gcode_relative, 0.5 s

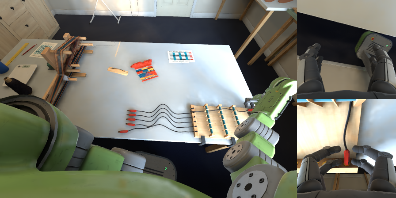R 561 -534 767, 2 -10 -100, 98 19 0, 24, tips 18 -19 131, 18 21 130, -18 19 130, -18 -20 131. L 95 497 821, 0 0 -100, 37 -93 0, 126, tips 18 74 147, 18 -74 147, -18 -74 147, -18 74 147. Base. Camera 98 15 1460, 50 12 -86, 23 -97 0

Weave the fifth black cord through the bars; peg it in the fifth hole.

T1 G91 G1 X-1.4 Y7.0 Z29.8 A0.5 B0.2 C0.5 S23.0
T1 M100 (index) 0.0 -1.1 0.1
